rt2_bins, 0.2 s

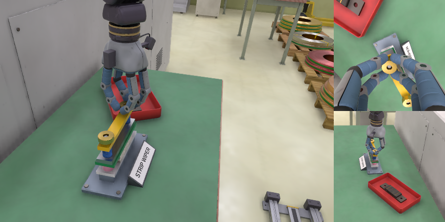R 745 -296 124, 1 0 -100, -92 40 -1, 3, tips 19 -9 146, 18 10 146, -18 9 146, -18 -10 146. Base. Camera 578 185 433, 12 -83 -54, -98 -19 6

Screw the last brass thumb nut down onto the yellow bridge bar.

0 128 128 128 128 128 141 217 128 122 129 128 134 129 128 135 129 128 122 129 128 128 128
